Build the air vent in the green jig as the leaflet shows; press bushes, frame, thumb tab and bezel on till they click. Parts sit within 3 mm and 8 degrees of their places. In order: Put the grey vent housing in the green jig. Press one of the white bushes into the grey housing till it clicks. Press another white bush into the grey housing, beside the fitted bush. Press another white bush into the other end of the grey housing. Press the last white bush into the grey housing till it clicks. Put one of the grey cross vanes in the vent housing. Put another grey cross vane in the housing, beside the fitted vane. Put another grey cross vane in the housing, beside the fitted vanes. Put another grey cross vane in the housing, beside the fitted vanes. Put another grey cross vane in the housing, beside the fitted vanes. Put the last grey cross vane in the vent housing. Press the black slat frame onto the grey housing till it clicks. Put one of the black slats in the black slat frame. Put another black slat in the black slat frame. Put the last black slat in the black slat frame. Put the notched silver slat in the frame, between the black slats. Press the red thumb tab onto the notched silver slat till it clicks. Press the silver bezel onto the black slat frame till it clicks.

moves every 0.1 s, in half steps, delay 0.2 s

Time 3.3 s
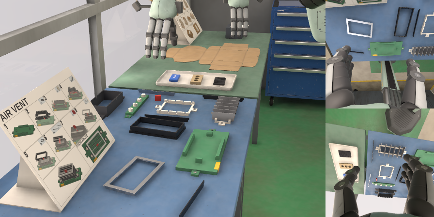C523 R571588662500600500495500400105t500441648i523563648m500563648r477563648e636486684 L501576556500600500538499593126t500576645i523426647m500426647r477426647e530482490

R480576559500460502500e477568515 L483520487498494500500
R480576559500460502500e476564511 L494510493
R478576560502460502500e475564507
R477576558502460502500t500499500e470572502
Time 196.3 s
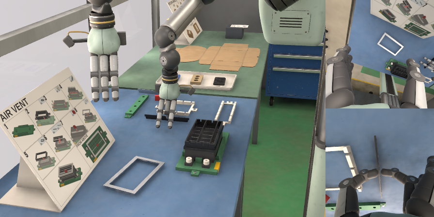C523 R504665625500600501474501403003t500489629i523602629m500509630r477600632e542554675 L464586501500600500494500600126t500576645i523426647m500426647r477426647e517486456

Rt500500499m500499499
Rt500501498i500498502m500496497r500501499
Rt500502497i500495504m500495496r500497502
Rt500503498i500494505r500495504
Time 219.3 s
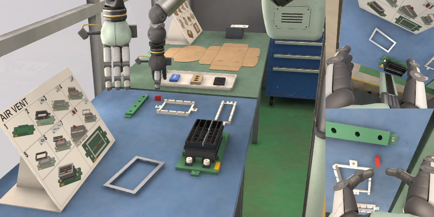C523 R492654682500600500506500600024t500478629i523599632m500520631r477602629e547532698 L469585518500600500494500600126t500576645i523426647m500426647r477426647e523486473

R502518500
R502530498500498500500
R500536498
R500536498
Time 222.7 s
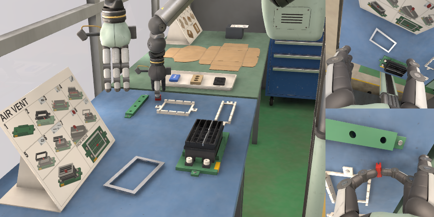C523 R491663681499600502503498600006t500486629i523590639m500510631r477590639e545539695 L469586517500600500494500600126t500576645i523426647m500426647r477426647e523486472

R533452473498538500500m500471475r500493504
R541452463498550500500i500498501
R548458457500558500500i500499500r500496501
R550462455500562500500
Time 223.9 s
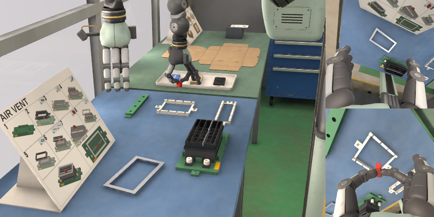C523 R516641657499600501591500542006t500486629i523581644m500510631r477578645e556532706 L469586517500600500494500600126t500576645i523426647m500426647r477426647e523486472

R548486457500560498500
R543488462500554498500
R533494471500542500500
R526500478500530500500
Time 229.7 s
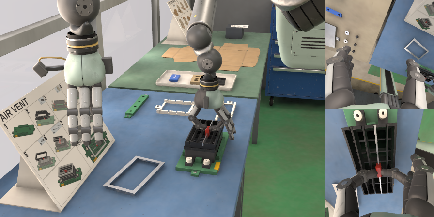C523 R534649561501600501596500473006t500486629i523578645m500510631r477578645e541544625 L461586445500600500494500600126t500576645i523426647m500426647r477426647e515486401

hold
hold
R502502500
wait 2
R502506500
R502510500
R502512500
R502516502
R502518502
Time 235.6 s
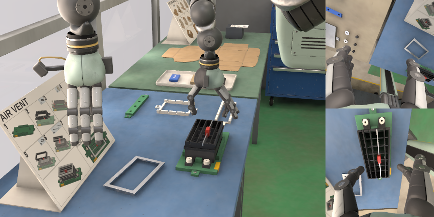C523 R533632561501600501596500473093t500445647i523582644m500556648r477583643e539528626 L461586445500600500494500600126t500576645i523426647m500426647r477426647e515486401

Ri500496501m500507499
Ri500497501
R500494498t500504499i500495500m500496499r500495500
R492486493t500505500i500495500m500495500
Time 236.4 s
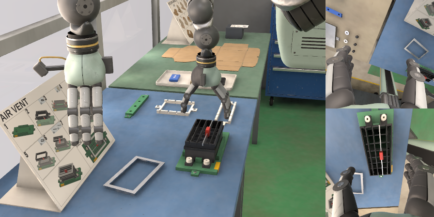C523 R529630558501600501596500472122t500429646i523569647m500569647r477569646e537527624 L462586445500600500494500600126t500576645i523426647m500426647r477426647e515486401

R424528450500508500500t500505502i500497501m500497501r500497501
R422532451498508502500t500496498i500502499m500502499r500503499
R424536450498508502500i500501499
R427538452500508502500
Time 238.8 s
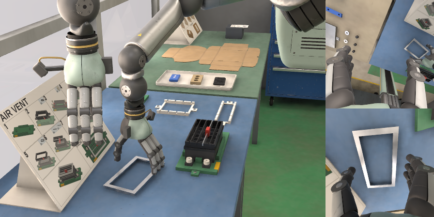C523 R477656526500600500589500455121t500430645i523568647m500568647r477568647e518546575 L461586445500600500494500600126t500576645i523426647m500426647r477426647e515486401

R499528494
R500526498
R502518502
R503508504
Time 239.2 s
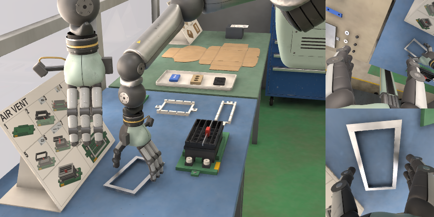C523 R476660524500600501590500456121t500430645i523568647m500569647r477568647e519550570 L461586445500600500494500600126t500576645i523426647m500426647r477426647e515486401

hold
hold
hold
Rt500504500i500497500m500497500r500497500
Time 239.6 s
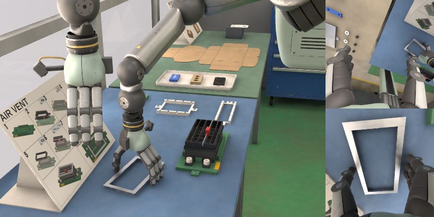C523 R476664524500600501590500456121t500430645i523568647m500569647r477568647e519551569 L461586445500600500494500600126t500576645i523426647m500426647r477426647e515486401

Rt500507500i500493500m500494500r500493500
Rt500510500i500491500m500491500r500491500
Rt500510500i500490500m500490500r500490500
Ri500490500m500489500r500490500
Rt500503500i500489500m500489500r500495500
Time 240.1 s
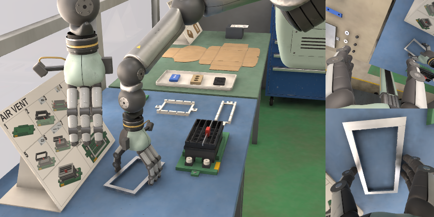C523 R476664524500600501590501455105t500438645i523560647m500561647r477560647e519551569 L461586445500600500494500600126t500576645i523426647m500426647r477426647e515486401

Rt500509502i500495501m500496501r500495501
Rt500527502i500490501m500491501r500489501
Rt500542499i500484501m500485501r500483501
Rt500540499i500482501m500483501r500482501
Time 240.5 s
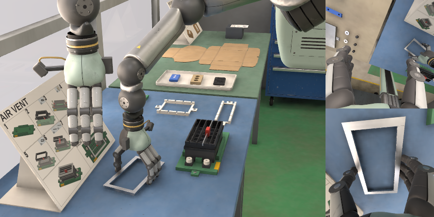C523 R476664524500600501590501455100t500438645i523555647m500555647r477555647e519551569 L461586445500600500494500600126t500576645i523426647m500426647r477426647e515486401

Rt500542496i500477500m500478500r500477500
hold
R504492501r500476499
R504480501m500477500
R507462505
R515444511
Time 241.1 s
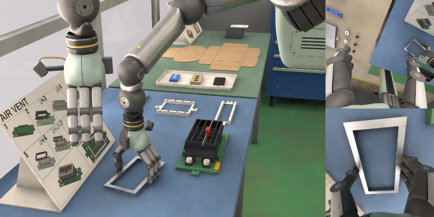C523 R476663524500600501590501456098t500440646i523556647m500556647r477556647e519551570 L461586445500600500494500600126t500576645i523426647m500426647r477426647e515486401

R529436521500498500500
R546436533500496500500
R560442543500494500500e504460571
R572450550500492500500e512460577
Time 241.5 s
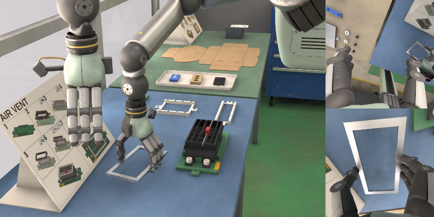C523 R479653526499600501590501456098t500440646i523556647m500556647r477555647e518544578 L461586445500600500494500600126t500576645i523426647m500426647r477426647e515486401

R576462552500492498500
R579470555500494498500
R581478555500494500500
R583484556500492500500
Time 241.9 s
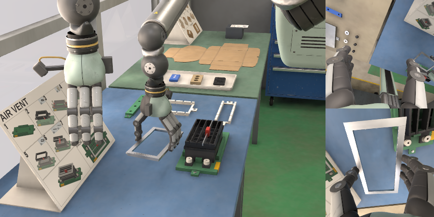C523 R494642536499600500592501461098t500440646i523556647m500556647r477555647e521536595 L461586445500600500494500600126t500576645i523426647m500426647r477426647e515485401

R581490557500492498500
R579492555500492498500
R578496553502492500500e531492551
R573502548502494500500e529496543
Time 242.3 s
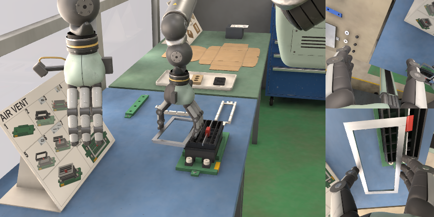C523 R509639546499600500594501465098t500440646i523556647m500556647r477555647e528534611 L461586445500600500494500600126t500576645i523426647m500426647r477426647e515485401

R562508540500494498500e531504541
R550512535
R535516523
R519518510500498500500
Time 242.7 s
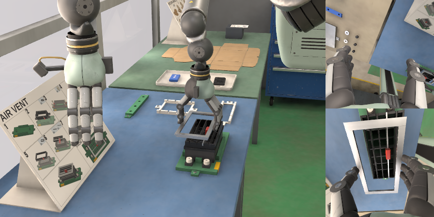C523 R527639558499600501596501471098t500440646i523556647m500556647r477555647e536533622 L461586445500600500494500600126t500576645i523426647m500426647r477426647e515486401

R507514505
hold
hold
hold
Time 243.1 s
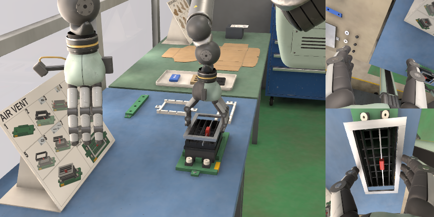C523 R531642561500600501596501472098t500440646i523556647m500556647r477555647e539536625 L461586445500600500494500600126t500576645i523426647m500426647r477426647e515486401

R502500502
R500502502502498502500
R500504502
R500506502
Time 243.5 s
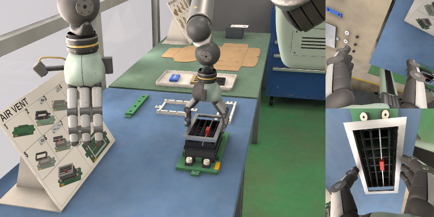C523 R531643561500600501596501472098t500440646i523556647m500556647r477555647e539536625 L461586445500600500494500600126t500576645i523426647m500426647r477426647e515486401

R502508500
R504510501
R502510502
R502508502
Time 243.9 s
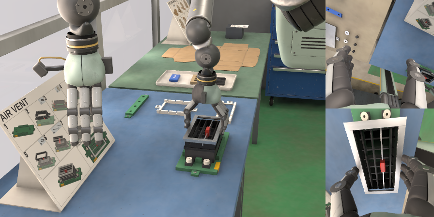C523 R531645561499600502596501473098t500440646i523556647m500556647r477555647e538537624 L461586445500600500494500600126t500576645i523426647m500426647r477426647e515486401

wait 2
R502504500
R502508500
R502512500
R502514502
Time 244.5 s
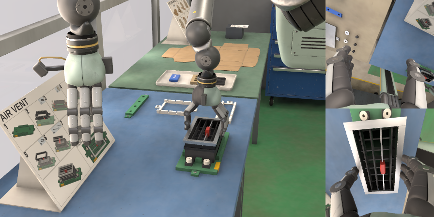C523 R531646561499600502596501473098t500440645i523555647m500555647r477555646e538538624 L461586445500600500494500600126t500576645i523426647m500426647r477426647e515486401

R502516502
hold
R502516502
R502518502
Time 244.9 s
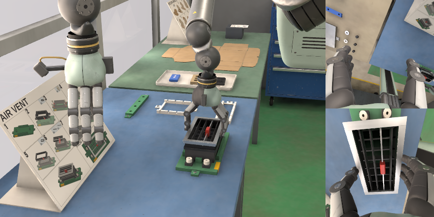C523 R531647561499600502596501473098t500440645i523555647m500555647r477555646e538539624 L462586445500600500494500600126t500576645i523426647m500426647r477426647e515486401

hold
R502516502
R502512502
R502506502
R502502502
R502496502
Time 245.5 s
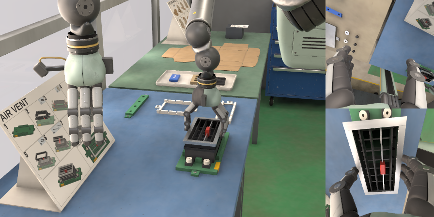C523 R531647561499600502596501473098t500440645i523555647m500555647r477555646e538539624 L462586445500600500494500600126t500576645i523426647m500426647r477426647e515486401

R502494502
R502494500
R504492499
hold
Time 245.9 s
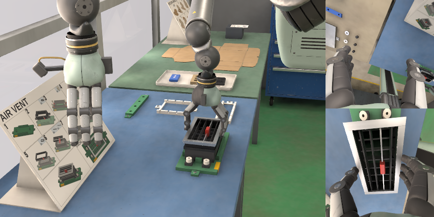C523 R531646561499600502596501473098t500440645i523555647m500555647r477555646e538539624 L461586445500600500494500600126t500576645i523426647m500426647r477426647e515486401

R502494502
hold
hold
hold
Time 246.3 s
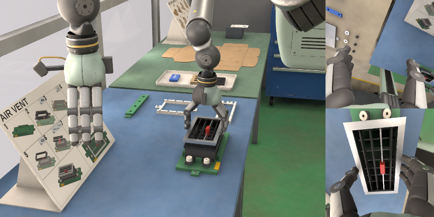C523 R531646561499600502596501473098t500440645i523555647m500555647r477555646e538538624 L461586445500600500494500600126t500576645i523426647m500426647r477426647e515486401

R502500502
R502502502
R502502500
R502502500
hold
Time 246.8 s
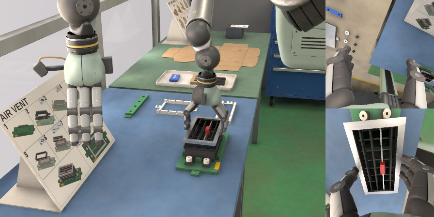C523 R531646561499600502596501473098t500440645i523555647m500555647r477555646e538538624 L461586445500600500494500600126t500576645i523426647m500426647r477426647e515486401

hold
R504500501t500531500i500483500m500483500r500483500
R504502501t500511501i500494500m500494500r500494500
Rt500499500i500501500m500501500r500501500
hold
R502500502i500501500m500501500r500501500
R502498502t500501500i500501500m500501500r500501500
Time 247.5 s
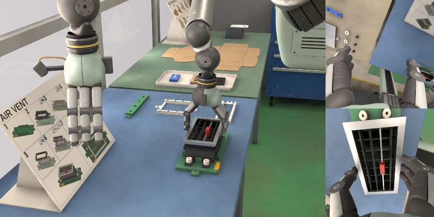C523 R531647561499600502596501473100t500438645i523556646m500556646r477555646e538539624 L461586445500600500494500600126t500576645i523426647m500426647r477426647e515486401

R502496502t500498500i500503500m500503500r500503500
R502494502t500495500i500507500m500507500r500507500
R502484500t500493500i500509500m500509500r500509500
R502470500i500508500m500508500r500508500
R502450502t500498500i500504500m500504500e499462504
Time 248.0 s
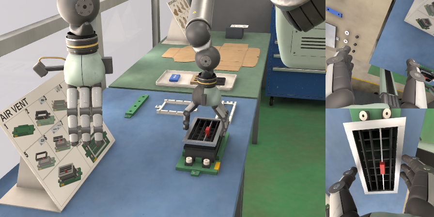C523 R531646561499600502596501473107t500435645i523560647m500560647r477559646e538539624 L461586445500600500494500600126t500576645i523426647m500426647r477426647e515486401

R502432502e499446506
R502420502t500501500
R502412500
R502420500e507438505
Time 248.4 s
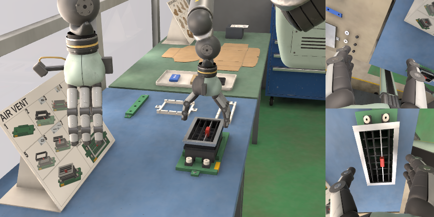C523 R531636561499600502596501473119t500431644i523567647m500567647r477567646e538531625 L461586445500600500494500600126t500576645i523426647m500426647r477426647e515486401

R502432502e505426495
R502452502e505438495
R502466502
R502480500
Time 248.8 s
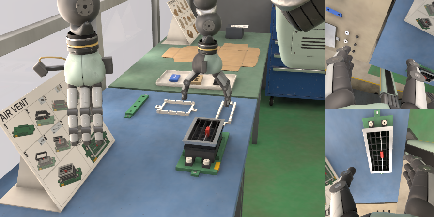C523 R531618561499600501596501473118t500431644i523567647m500567647r477568646e540516625 L461586445500600500494500600126t500576645i523426647m500426647r477426647e515486401

hold
hold
hold
hold
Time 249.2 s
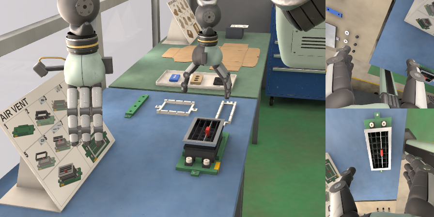C523 R531614560499600501596501473118t500431644i523567647m500567647r477568646e540511625 L461586445500600500494500600126t500576645i523426647m500426647r477426647e515486401

hold
hold
hold
hold
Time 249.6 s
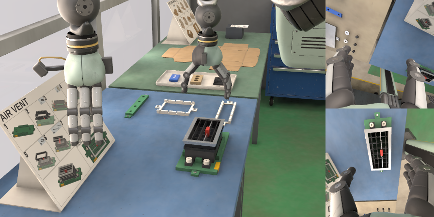C523 R531614560499600501596501473118t500431644i523567647m500567647r477568646e540511625 L461586445500600500494500600126t500576645i523426647m500426647r477426647e515486401

hold
hold
hold
hold
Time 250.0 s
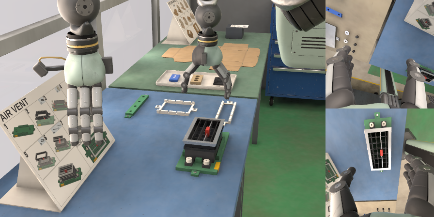C523 R531614560499600501596501473118t500431644i523567647m500567647r477568646e540511625 L461586445500600500494500600126t500576645i523426647m500426647r477426647e515486401

done
